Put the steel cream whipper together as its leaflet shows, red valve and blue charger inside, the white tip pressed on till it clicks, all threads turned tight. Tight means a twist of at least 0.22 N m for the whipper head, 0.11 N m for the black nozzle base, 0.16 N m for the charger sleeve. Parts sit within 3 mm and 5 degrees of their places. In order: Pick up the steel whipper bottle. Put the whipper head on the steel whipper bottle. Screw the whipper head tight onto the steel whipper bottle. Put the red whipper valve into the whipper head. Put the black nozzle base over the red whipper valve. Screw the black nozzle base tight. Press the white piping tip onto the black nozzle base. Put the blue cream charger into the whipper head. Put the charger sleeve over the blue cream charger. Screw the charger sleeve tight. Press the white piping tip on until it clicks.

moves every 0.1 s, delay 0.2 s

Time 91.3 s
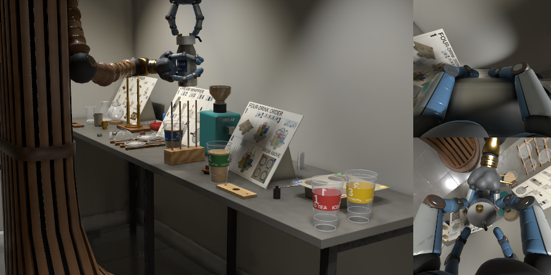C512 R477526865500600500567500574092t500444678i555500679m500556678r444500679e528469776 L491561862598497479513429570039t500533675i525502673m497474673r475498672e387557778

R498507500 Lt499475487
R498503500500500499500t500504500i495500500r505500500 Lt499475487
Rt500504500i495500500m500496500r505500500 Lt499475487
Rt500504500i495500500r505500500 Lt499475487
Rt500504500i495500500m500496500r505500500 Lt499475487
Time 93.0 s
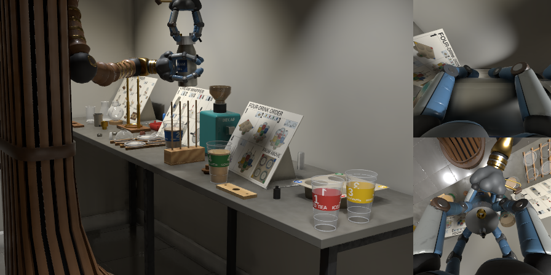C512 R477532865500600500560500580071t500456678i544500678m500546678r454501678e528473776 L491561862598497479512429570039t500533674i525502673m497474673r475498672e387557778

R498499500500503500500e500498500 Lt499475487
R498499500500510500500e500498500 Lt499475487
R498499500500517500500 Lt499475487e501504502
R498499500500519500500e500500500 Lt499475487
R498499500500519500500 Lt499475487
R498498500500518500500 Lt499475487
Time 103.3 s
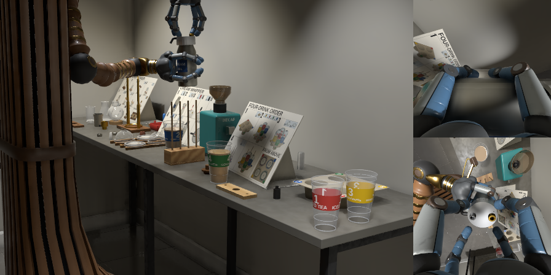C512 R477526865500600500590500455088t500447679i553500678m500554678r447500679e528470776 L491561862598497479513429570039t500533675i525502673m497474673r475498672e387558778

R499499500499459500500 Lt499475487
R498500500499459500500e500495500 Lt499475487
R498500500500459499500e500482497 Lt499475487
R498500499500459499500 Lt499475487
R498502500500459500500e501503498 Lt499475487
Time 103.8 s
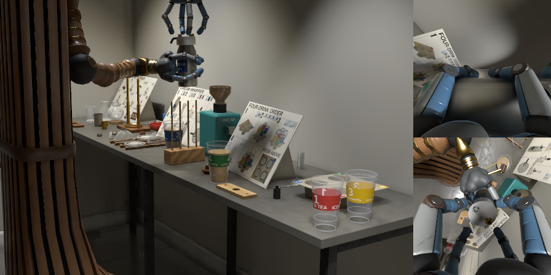C512 R477525865500600500595500531092t500444679i555500679m500556678r444500679e528470776 L492561862598497479513429570039t500533675i525502673m497474673r475498672e387558778

R499507500500461500500 Lt499475487
R499512500500475500500 Lt499475487
R498515500t500502500i498500500m500499500r503500500 Lt499475487
R498512500500499500500t500504500i495500500m500496500r505500500 Lt499475487
R498506500t500504500i495500500 Lt499475487
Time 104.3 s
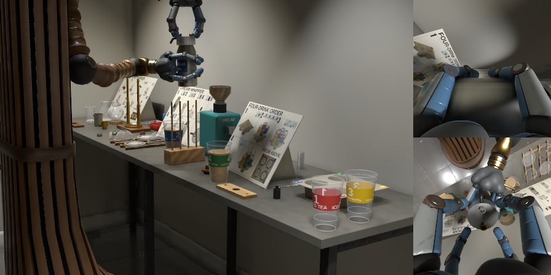C512 R477529864500600500559500581092t500444679i555500679m500556678r445500679e528470775 L491561862598497479513429570039t500533675i525502673m497474673r475498672e387558778

R498502500t500504500i495500500m500496500r505500500 Lt499475487
Rt500504501i495500500m500496501r505500500 Lt499475487
Rt500504501i495500500m500496501r505500500 Lt499475487
Rt500505500i495500500m500496500r505500500 Lt499475487
Rt500506500i499500500m500495500r505500500 Lt499475487
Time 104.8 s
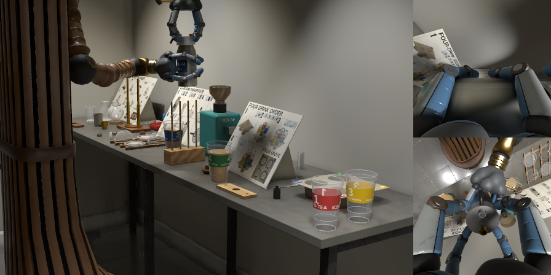C512 R477532865500600500559500581081t500450679i549500679m500551679r452500679e528473775 L491561862598497479513429570039t500533675i525502673m497474673r475498672e387558778

Rt500506500m500494500r500499500 Lt499475487
Rt500503499i494500498m500495499r506500498 Lt499475487
Rt500513495i478500493m500481493r521500493 Lt499475487
Rt500523490i465500485m500467485r534500485 Lt499475487
R498499500500507500500t500527488i461500482m500462482r539500481 Lt499475487
R498499500500515500500 Lt499475487
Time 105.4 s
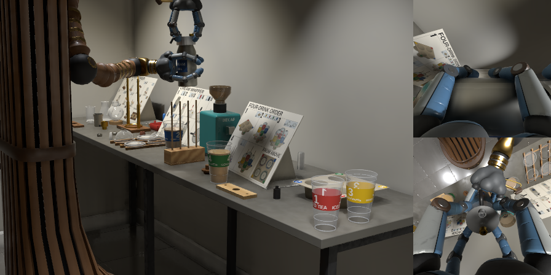C512 R477532865500600500559500581072t500455679i546500679m500547679r455500679e528473775 L491561862598497479513429570039t500533675i525502673m497474673r475498672e387558778

R498499500500519499500e500496500 Lt499475487
R498499500500519499500 Lt499475487
R498499500500519500500 Lt499475487
R498499500500519500500 Lt499475487
R499499500499518500500 Lt499475487
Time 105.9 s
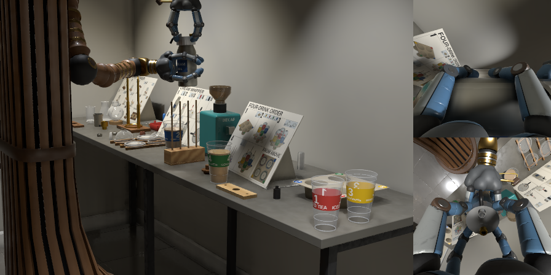C512 R477532865500600501580499560071t500456678i545500678m500546678r456501678e528472775 L491561862598497479513430570039t500533675i525502673m497474673r475498672e387559778

R498499500499518500500 Lt499475487
R498499500499519500500e500495500 Lt499475487
R498499499499519500500 Lt499475487e500499502
R498498499499518500500 Lt499475487
R498499500499518500500 Lt499475487
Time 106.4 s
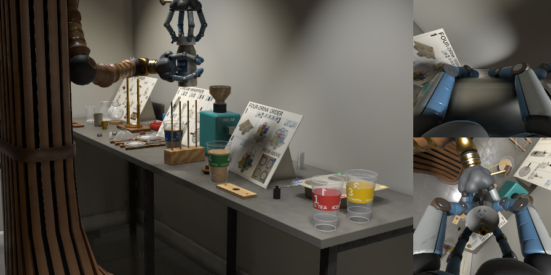C512 R477532865500600501597500525070t500456678i545500678m501546678r456501678e529471775 L492561862598497479513430570039t500533675i525502673m497474673r475498672e387558778

R498500500499519500500 Lt499475487
R498499500499519500500 Lt499475487
R498498499499519500500 Lt499475487
R498498499499518501500i463502482m498464483r537499482 Lt499475487
R498499499498518501500 Lt499475487
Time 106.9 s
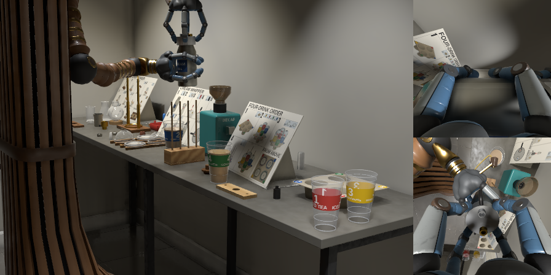C512 R477532865501600501600499493070t500456679i545499678m501546678r456501679e529470775 L491561862598497479513430570039t500533675i525502673m497474673r475498672e387558778

R498499500498519501500 Lt499475487
R498499500498519501500 Lt499475487
R498499500499519501500e499497502 Lt499475487
R498499499499519501500 Lt499475486
R498498499499518501500 Lt499475486
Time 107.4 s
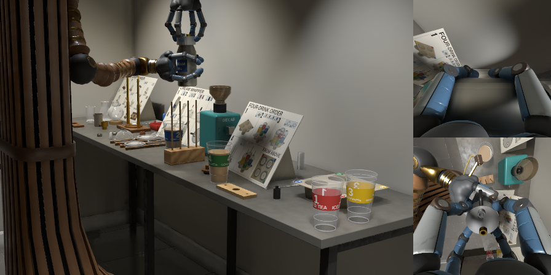C512 R477532865501600501591500459070t500456679i545499678m501546678r455501679e529470775 L491561862598498479514430570040t500533675i525502673m497474673r475498672e387558778

R498499499498512501500 Lt499475487
Lt499475487
R498499500 Lt499475487
Lt499475486
Ri463504484r537497482 Lt499475486
R498499499499503501500 Lt499475487
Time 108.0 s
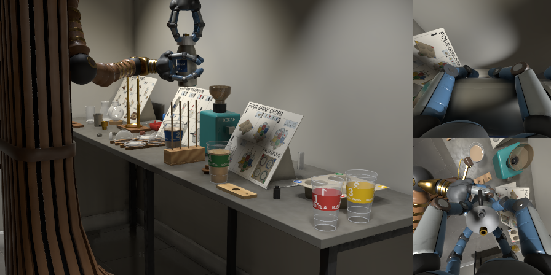C512 R477532865502600501581499442070t500456679i545499678m501546678r456501679e528469775 L491561861598498478514430570040t500533675i525502673m497474673r475498672e387558779

R498499499499504501500 Lt499475487
R498498499498505502500 Lt499475487
R498498500498505502500 Lt499475486
R498499500t500526488m496464484 Lt499475486
Lt499475486
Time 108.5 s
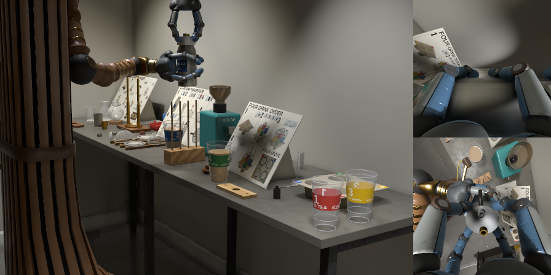C512 R477532865501600501578500438070t500456679i545499678m502546678r456501679e529469775 L491561861598498478514430570040t500533675i525502673m497474673r475498672e387558779

Lt499475487
Lt499475487
Rt500521491i470504488m496471488r530496487 Lt499475487
Rt500508497i488502497m498488497r512499496 Lt499475486
Rt500499500i500500501m500500501r499500500 Lt499475486
Rt500499500i501500500m500501500r499500500 Lt499475486
Rt500499500i501501500m499502500r498500500 Lt499475487
Rt500499499i501501499m499502499r498500499 Lt499475487
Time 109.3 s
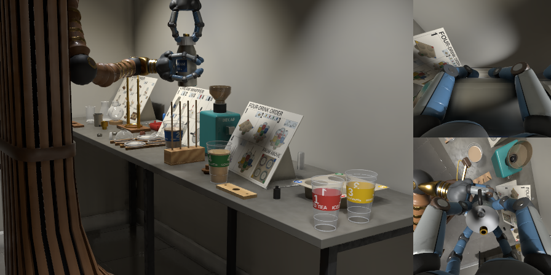C512 R477532865501600501578500437074t500454679i547498679m502547679r454501679e528469775 L491561862598498478514429569039t500532674i525502673m497474673r475498672e387559779

Rt500495500i504501500m499505500r494500500 Lt499475487
Rt500490500i510502500m499509500r490499500 Lt499475486
Rt500490500i510502500m499507500 Lt499475486
Rt500494500i505501500m499505500 Lt499475487
Rt500499500 Lt499475487
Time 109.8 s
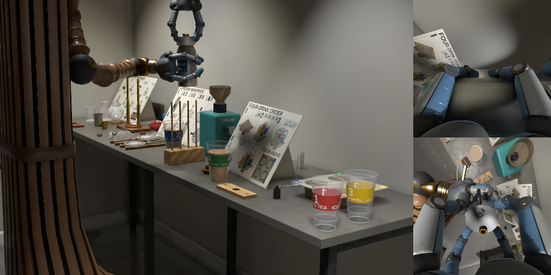C512 R477532864500600500577500436088t500446679i554499679m501554679r447501679e528469775 L491561862598497479513429570039t500532674i525502673m497474673r475498672e387558778

Lt499475487
R498497500 Lt499475487
R498485500 Lt499475487
R498472500e499484500 Lt499475487
R497469500e498480501 Lt499475487
R497474500e498487502 Lt499475487
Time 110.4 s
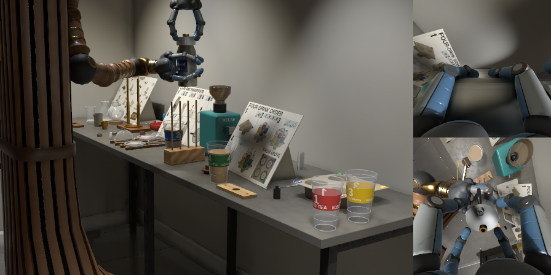C512 R477530864500600500577500436094t500443679i557500678m501557679r443501679e528468775 L492561862598497479513429570039t500533675i525502673m497474673r475498672e387558778

R498485500e499494501 Lt499475487
Lt499475487
R499499500 Lt499475487
Lt499475487
Lt499475487
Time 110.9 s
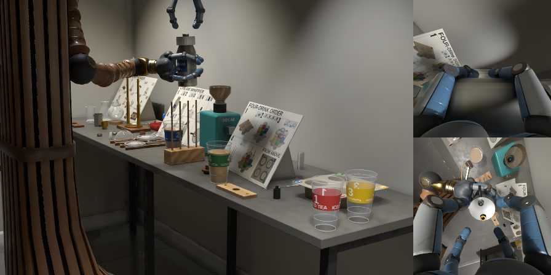C512 R477519864500600500577500436094t500443679i557500678m501557679r443501679e528461775 L491561862598497479513429570039t500533675i525502673m497474673r475498672e387558778

Lt499475487 B502503503
Lt499475487 B505507509
Lt499475487 B510513515
Lt499475487 B514519522
Lt499475487 B518525528
